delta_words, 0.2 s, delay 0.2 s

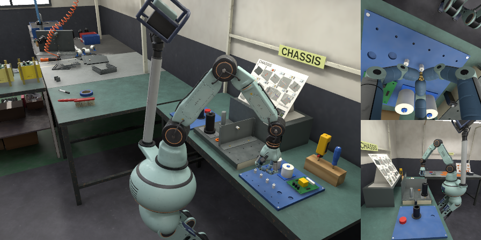R 421 863 1162, -3 100 4, -35 -5 93, 7, tips 0 -11 131, 10 6 132, -10 5 131. Base. Camera 961, 0 45 89, 100 0 0

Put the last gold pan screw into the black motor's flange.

R left 37 up 42 away 87 tipaway 2 tipleft 1 close 7t500502499i497497498m503499498 B500500500
